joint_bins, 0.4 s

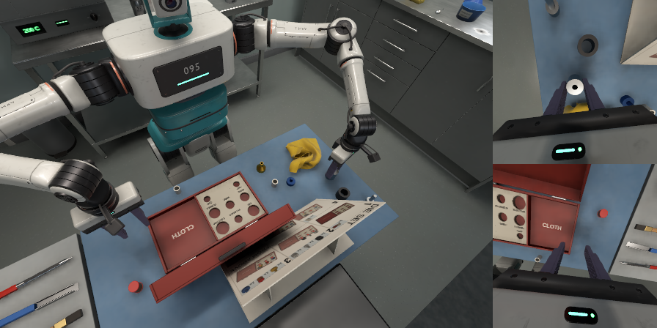R joints 113 74 -108 121 -83 90 -134, 370 -332 168, 0 0 -100, 0 -100 0, 50. L joints 99 50 -122 82 -80 66 -145, 515 354 37, 0 0 -100, 12 -99 0, 39. Torso joints 365. Base. Camera 697 -199 783, -45 32 -83, 56 83 2

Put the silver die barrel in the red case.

128 128 128 128 128 128 128 100 140 123 134 146 127 140 151 59 128 128 128 128
